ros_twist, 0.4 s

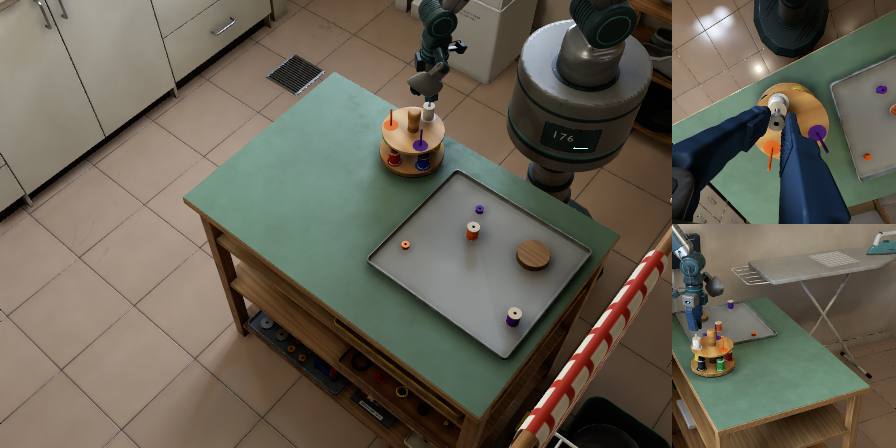R 229 -374 1010, 0 1 -100, 93 37 0, 18. Base. Camera 1568 -211 2331, -55 -18 -81, -26 96 -4

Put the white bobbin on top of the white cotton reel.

twist: {linear: {x: -0.001, y: 0.000, z: -0.010}, angular: {x: 0.00, y: 0.00, z: 0.00}}
gripper: {position: 0.013}
cmd_vel: {linear: {x: 0.000, y: 0.000}, angular: {z: 0.000}}
